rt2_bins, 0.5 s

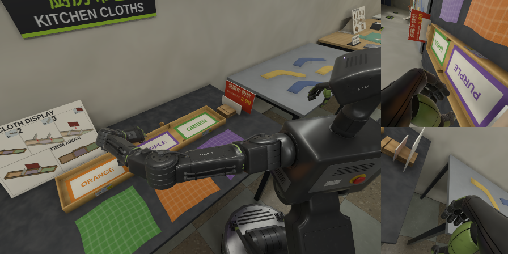R 395 -269 205, 0 1 -100, 98 19 0, 51, tips 14 14 124, 21 80 125, 4 80 125, -12 81 122, -27 83 110. L 353 675 113, 53 20 -82, -35 94 0, 29, tips 15 -25 124, 21 -69 126, 4 -69 126, -12 -70 122, -28 -71 109. Base. Camera -306 500 764, 74 -11 -66, -16 -99 -2

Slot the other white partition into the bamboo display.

0 128 128 128 128 128 128 118 128 128 128 128 128 128 128 128 128 128 128 128 128 128 128 171 44 131 121 135 130 178 128 128 128 128 128 128 128 128 128 128 128 128 128 128 128 128 128 128
